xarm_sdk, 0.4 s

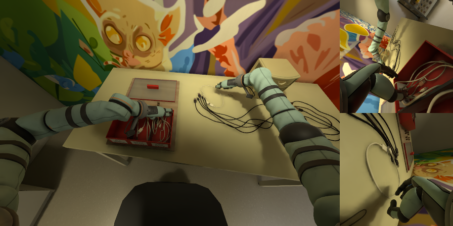R 704 -293 30, 53 -6 -85, 11 99 0, 6, tips 15 26 90, 15 53 92, 5 37 63. L 457 54 89, 33 -6 -94, -20 97 -13, 47, tips 17 -21 105, 17 -73 105, 4 -86 105. Base. Head 2 44. Camera 188 2 533, 55 2 -84, 3 -100 -1
right.set_servo_cartesian([703.6, -293.4, 30.0, -179.9, 32.1, 173.9])
right.set_gripper_position(68)
right.move_thumb(14.7, 26.0, 90.4)
right.move_index(15.1, 53.1, 91.5)
right.move_middle(5.5, 36.8, 62.8)
left.set_servo_cartesian([456.7, 54.3, 88.6, -171.8, 18.0, -166.0])
left.set_gripper_position(492)
left.move_thumb(17.4, -20.6, 104.7)
left.move_index(17.4, -73.2, 105.0)
left.move_middle(3.6, -86.4, 105.4)
base.move(0.0, 0.0, 0.0)
head.move(1.6, 44.0)

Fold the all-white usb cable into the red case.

right.set_servo_cartesian([703.5, -293.5, 30.1, -179.9, 32.1, 173.9])
right.set_gripper_position(71)
right.move_thumb(14.7, 25.9, 90.4)
right.move_index(15.1, 53.3, 91.6)
right.move_middle(5.5, 36.9, 62.2)
left.set_servo_cartesian([456.9, 53.8, 127.3, -171.9, 18.0, -166.0])
left.set_gripper_position(488)
left.move_thumb(17.4, -20.7, 104.7)
left.move_index(17.3, -73.3, 105.0)
left.move_middle(3.7, -86.3, 105.7)
base.move(0.0, 0.1, 0.0)
head.move(1.5, 43.9)
